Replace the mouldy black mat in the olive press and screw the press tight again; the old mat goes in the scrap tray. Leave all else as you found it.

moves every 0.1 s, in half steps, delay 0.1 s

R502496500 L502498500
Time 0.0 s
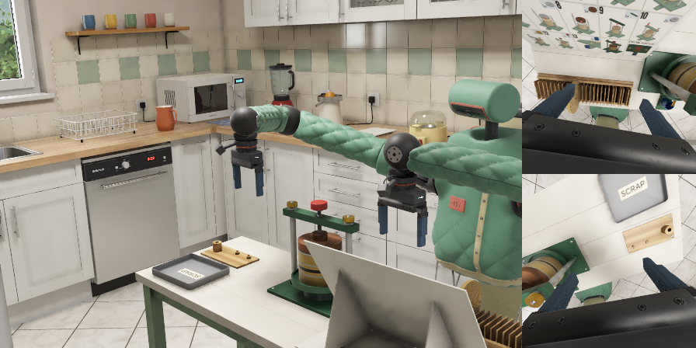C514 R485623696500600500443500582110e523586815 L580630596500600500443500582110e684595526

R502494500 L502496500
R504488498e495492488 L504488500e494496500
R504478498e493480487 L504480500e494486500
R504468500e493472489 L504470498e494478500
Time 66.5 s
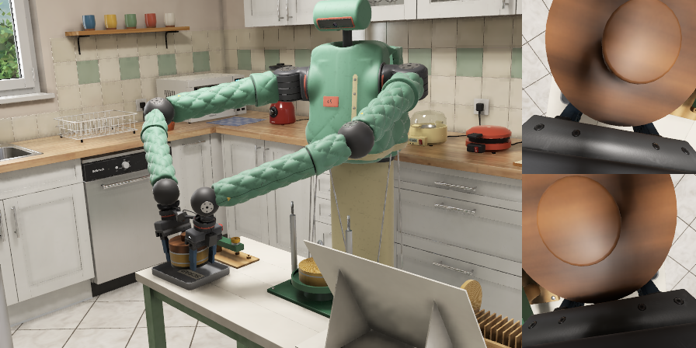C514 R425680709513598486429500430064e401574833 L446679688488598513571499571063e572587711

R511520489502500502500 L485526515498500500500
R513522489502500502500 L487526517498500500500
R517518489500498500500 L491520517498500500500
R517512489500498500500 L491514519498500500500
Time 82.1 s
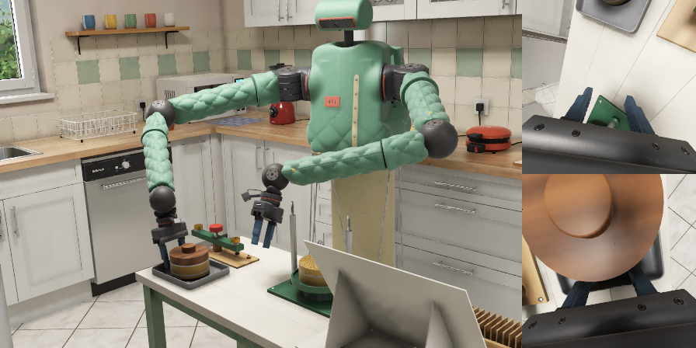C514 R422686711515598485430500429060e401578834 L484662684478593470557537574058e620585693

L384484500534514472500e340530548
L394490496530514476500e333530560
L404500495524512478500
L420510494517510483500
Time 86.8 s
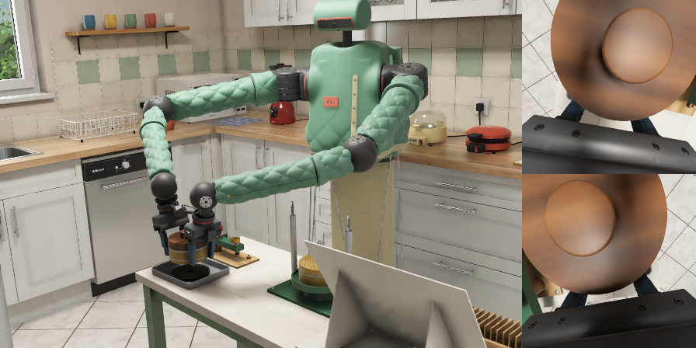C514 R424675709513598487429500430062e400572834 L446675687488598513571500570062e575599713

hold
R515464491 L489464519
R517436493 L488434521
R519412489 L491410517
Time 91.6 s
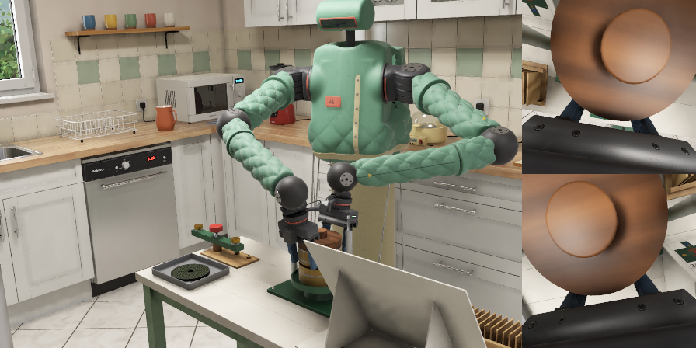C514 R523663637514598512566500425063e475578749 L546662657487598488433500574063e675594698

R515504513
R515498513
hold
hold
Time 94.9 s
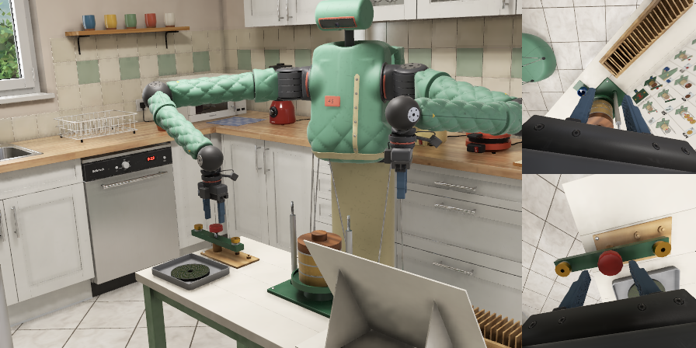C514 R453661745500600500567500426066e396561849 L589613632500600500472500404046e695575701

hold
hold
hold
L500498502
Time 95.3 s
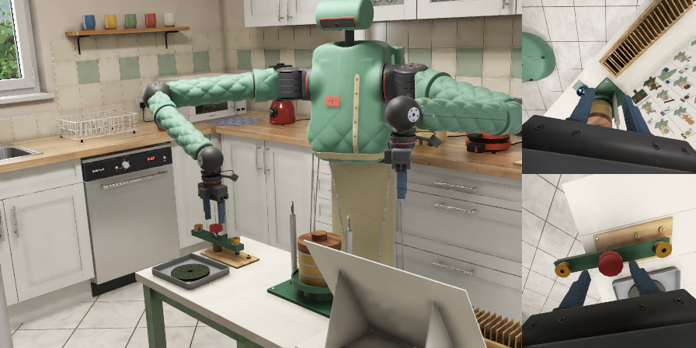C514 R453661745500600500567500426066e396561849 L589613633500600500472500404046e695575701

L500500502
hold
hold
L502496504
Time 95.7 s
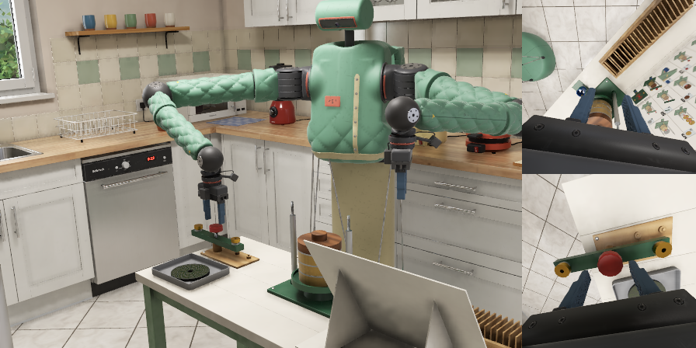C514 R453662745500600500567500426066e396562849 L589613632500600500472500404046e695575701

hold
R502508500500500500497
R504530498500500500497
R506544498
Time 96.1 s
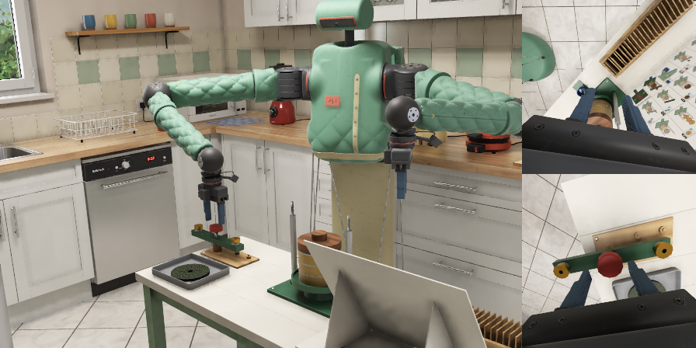C514 R453663744500600500567500426063e396562849 L589613633500600500472500404046e695575701

R504546500e506516468
R500534502
R500512502
R502500502
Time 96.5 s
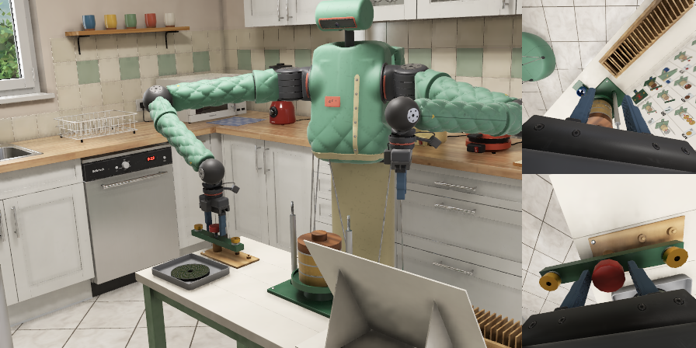C514 R454673744500600500567500426063e397565845 L588613633500600500472500404046e695575701

hold
R502498502500502502467
hold
R502498500500500500500
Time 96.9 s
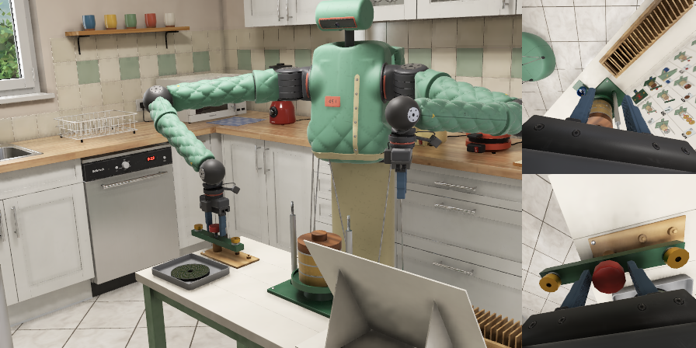C514 R454673744500600500567500425051e397565845 L589613633500600500472500404046e695575701

R500496500
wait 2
R500476500
R500454500
R502428500
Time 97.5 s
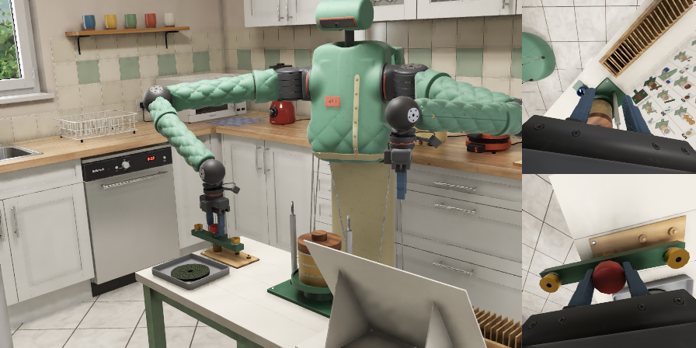C514 R454672744500600500567500426047e397565846 L589613633500600500472500404046e695575701

R504402502
R508380497e498462500
R515370487e501456490 Le480504493
R533374464e507458458 Le480508493
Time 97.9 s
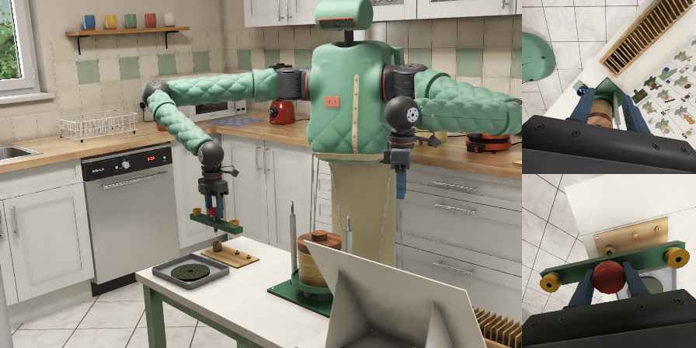C514 R454651744500600500567500426047e396556850 L588613633500600500472500404046e695575701

R551382440e515456427
R564396422e523464401 Le484498493
R570400415e530466392
R574406419498498500500e536462392
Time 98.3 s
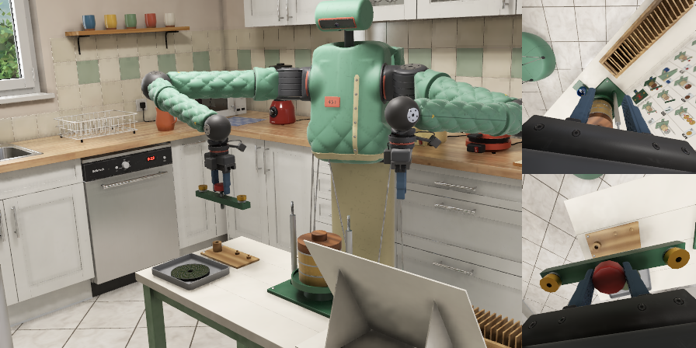C514 R465629730500600501567501426047e400547833 L588613632500600500472500404046e695574701

R572410423e540466397
R570410421e548466391
R572412415e554464390
R577432413e560474388
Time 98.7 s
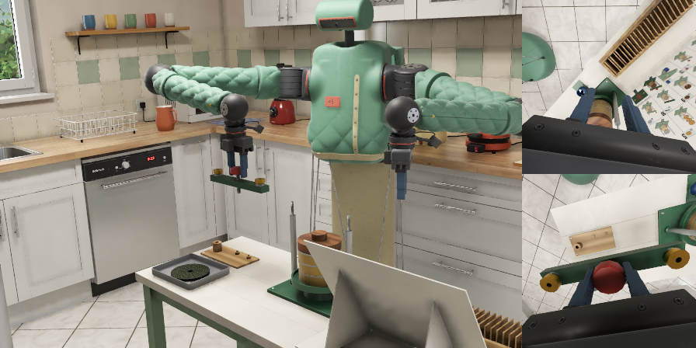C514 R481611712500600500567500426047e410539812 L589613633500600500472500404046e696574701

R581450406e569484383
R581468404e575492385
R584480400e585500382
R584486400e591504386
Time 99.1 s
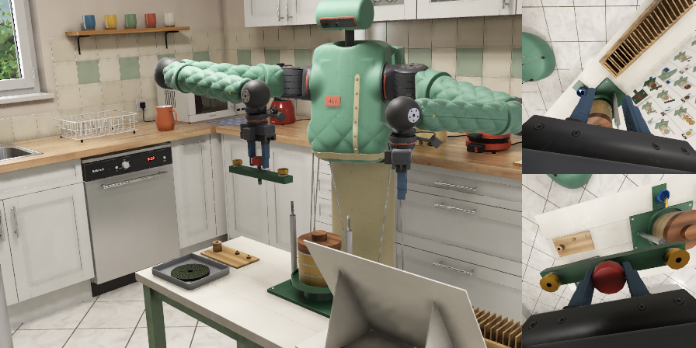C514 R499604690500600500567500426047e425535789 L589614632500600500472500404046e696574701

R583488402e596508391
R583488404e602514395
R583488402e610518398
R581488402e615520404
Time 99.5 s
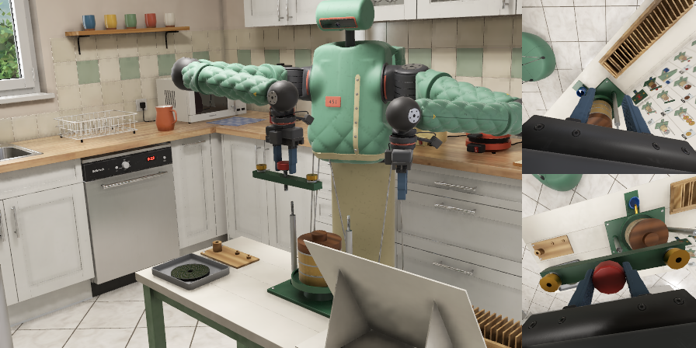C514 R516603671500600500567500426047e440535773 L589614632500600500472500404046e696574701

R577492407e619524410
R559512428e602534427
R537532455e574540449
R511538481e544540469
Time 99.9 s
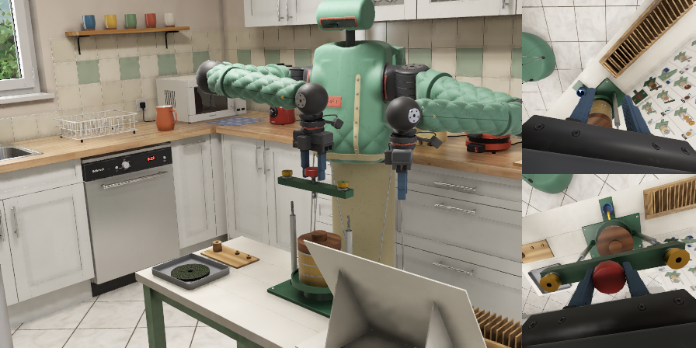C514 R535606649500600500567500426047e464540755 L589614632500600500472500404046e695574701

R498528498e528534480
R492512505e519526485
Re519518487
hold
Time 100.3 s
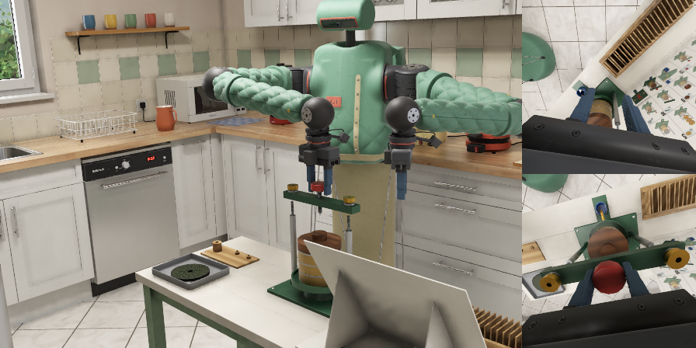C514 R536614647500600500567500426047e465543754 L589613633500600500472500404046e696574701

hold
hold
hold
R494488506
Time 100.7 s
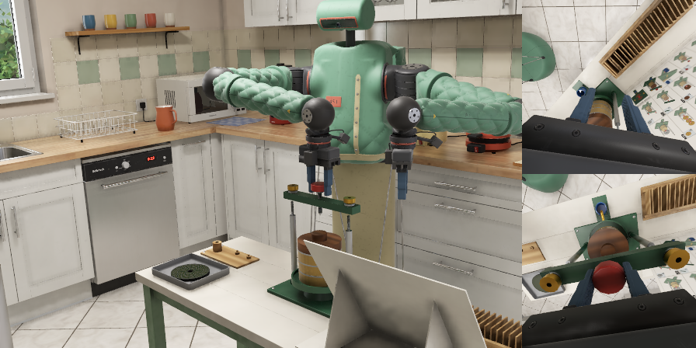C514 R536613647500600500567500426047e465543754 L589614633500600500472500404046e696574701

R494486506
hold
hold
hold
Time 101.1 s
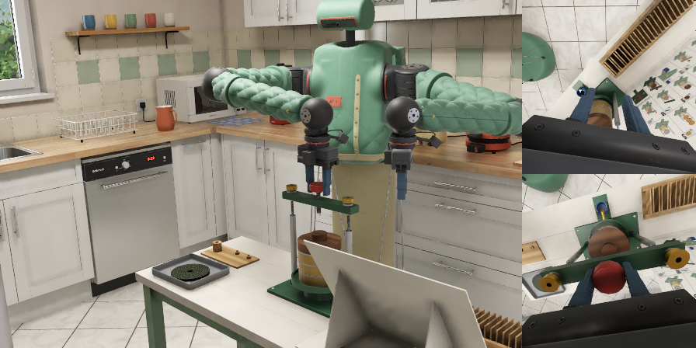C514 R535613648500600500567500426047e464543754 L589613633500600500472500404046e696574701

R498490504
R498494504500498500500
R498498506
R498500504
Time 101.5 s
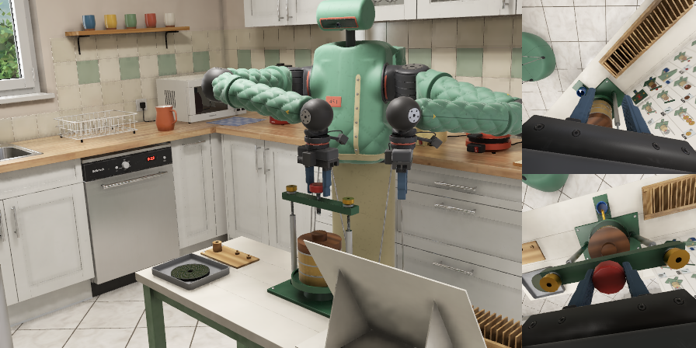C514 R535614648500600500568500427047e464543754 L589614633500600500472500404046e696574701

R498498504
R500498504
R500500504e521518486
R498502504e519518487
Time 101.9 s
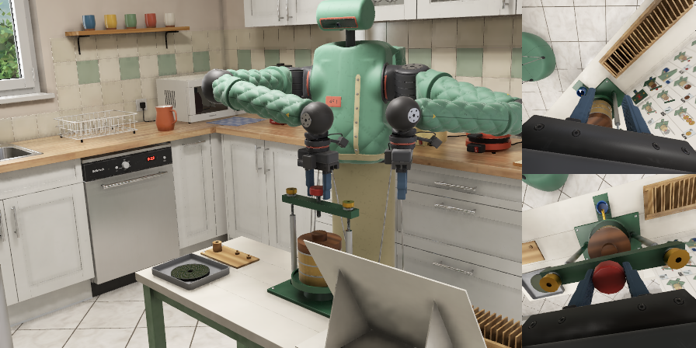C514 R535617648500600500568500427047e464545754 L589613633500600500472500404046e696574701

R498498504e521518486
R500498504e519518489
R500498504e521514487
R500494504e521512487
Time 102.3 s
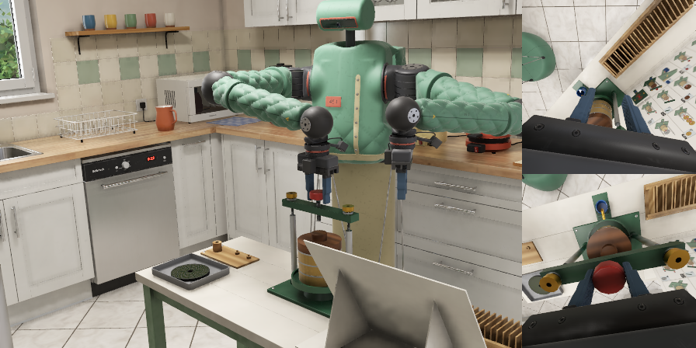C514 R535619648500600500568500427047e464546754 L589614633500600500472500404046e695574701

Re519514489
hold
hold
hold
hold
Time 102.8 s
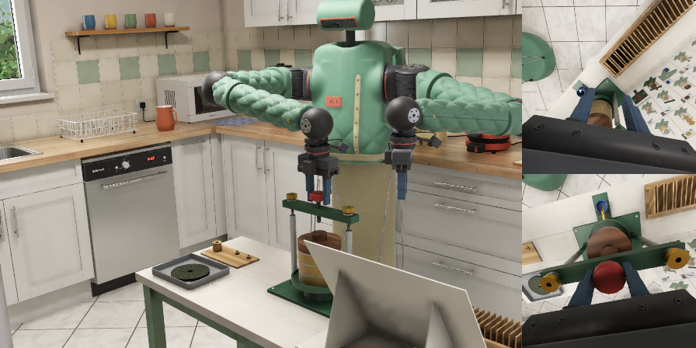C514 R535620648500600500568500427047e464546754 L589613633500600500472500404046e696574701

hold
R502486504
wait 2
R498488504
hold
R498490504
R498492504
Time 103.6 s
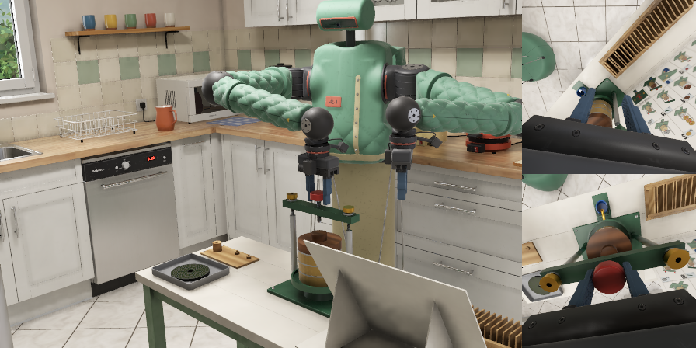C514 R535620648500600500568500427047e464546754 L589614633500600500472500404046e696574701

R498496502
R498496504
R500494504
R500492504
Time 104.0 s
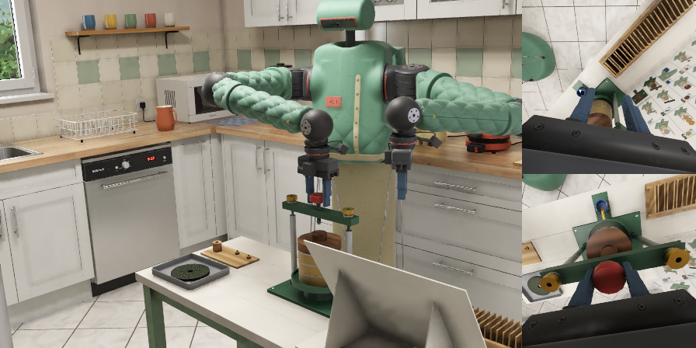C514 R535621648500600500568500427047e464547754 L589614632500600500472500404046e696574701

R500492504
hold
hold
hold
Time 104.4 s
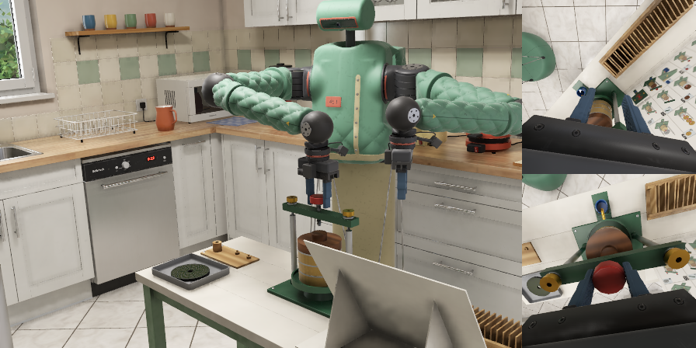C514 R535622648500600500568500427047e464548754 L589614633500600500472500404046e696574701

R498496504
R498504504e521522486
R498508504e521516487
R498514504500500500515
R500506504
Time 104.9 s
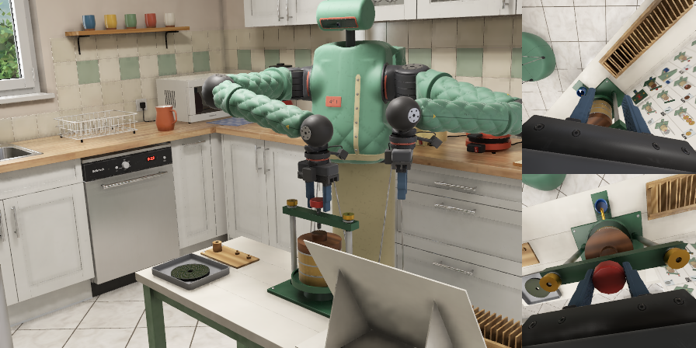C514 R535626648500600500568500427047e465549753 L589614632500600500472500404046e696574701

hold
hold
hold
hold
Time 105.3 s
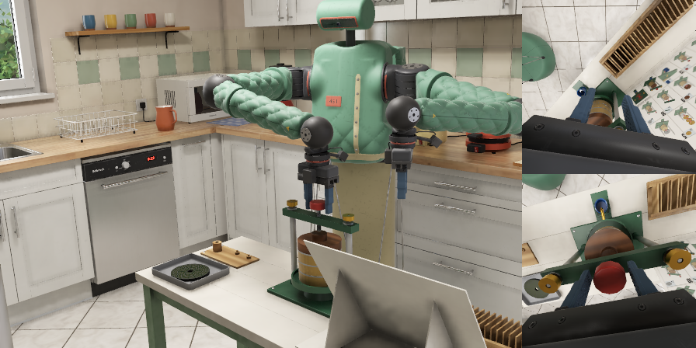C514 R535626648500600500568500427062e465550753 L589613633500600500472500404046e695574701

hold
hold
hold
R500470504500484500500 L470496500500494500500
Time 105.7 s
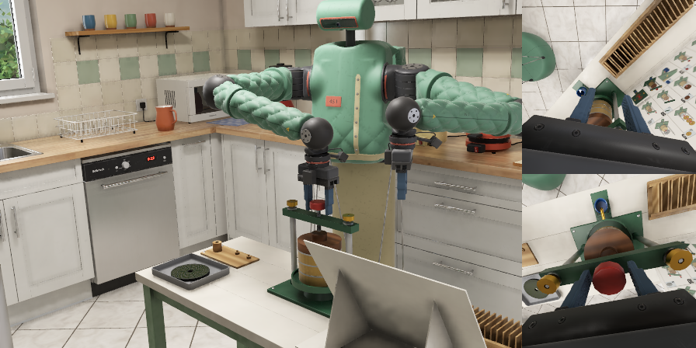C514 R535627648500600500568500427062e465550753 L589614633500600500472500404046e695574701

R495444508500466500495 L436498495500488498500
R474442526500448500500e485482511 L410500493500484498500
R452458551500436500487e458486527 L402500493500482500500
R437474572500432500500e435498543 L394500494498482500500
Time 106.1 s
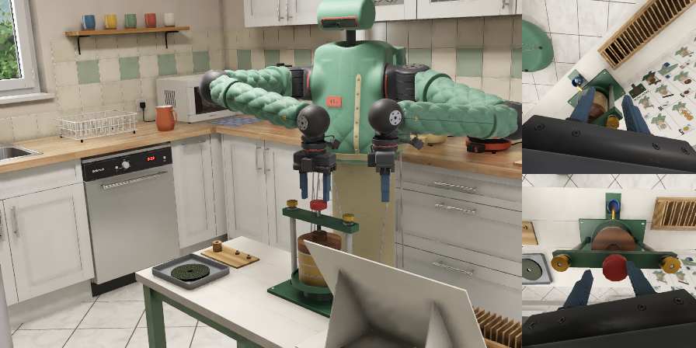C514 R530616653500600500590500456049e458544758 L572614630500600501483501401046e679575695

R432492579500436500496e433510545 L398500493498482500500
R445500564500452500500e449516536 L418500494498484500500
R465500544500468500500e470516522 L442500496500488502500
R486500523500484500500 L472498498
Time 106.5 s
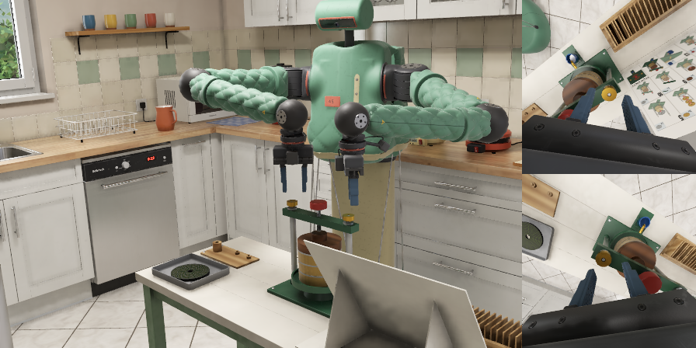C514 R518616666500600499600500493045e443544768 L553615628501600500495500400046e663576692

R497498508502494500500
L502496502
hold
hold
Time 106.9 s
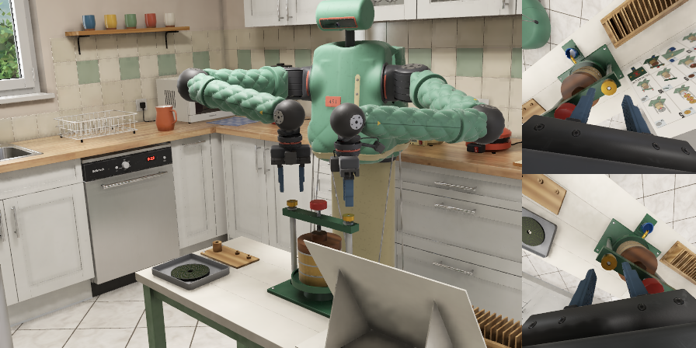C514 R517616667500600500600500496045e443544769 L553615628500600500495500400046e662576692

hold
L496494506
L496494506
hold
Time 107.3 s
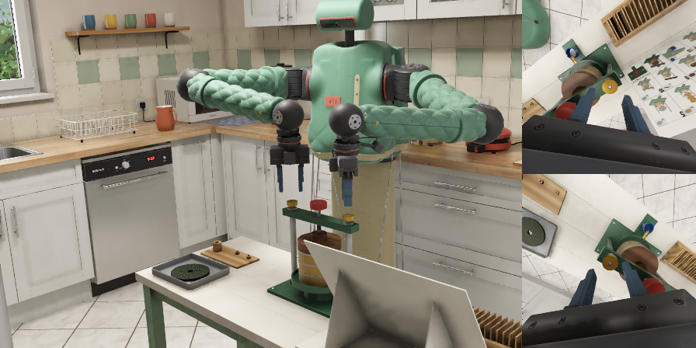C514 R517616667500600500600500495045e442544769 L552615628500600500495500400046e662576692

R498496504
hold
hold
R502506502498498500500 L500508502498502500497
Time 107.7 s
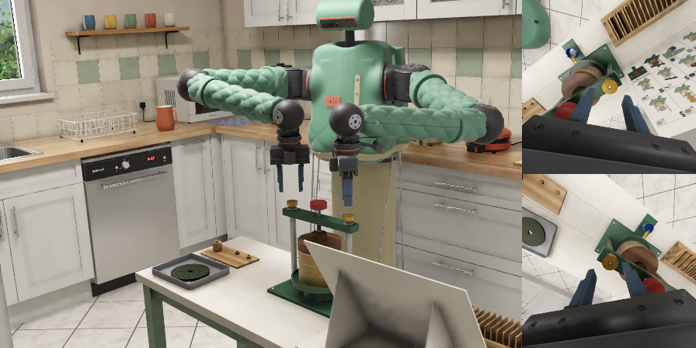C514 R517616667500600500600500496045e442544769 L552615628500600500495500400046e662576692

R502516502498494500500 L504522500
R502524502500490500500 L504530500500504498500
R500528502500486500497 L500530502500506498500
R498530502500486500500 L498528504500506500500
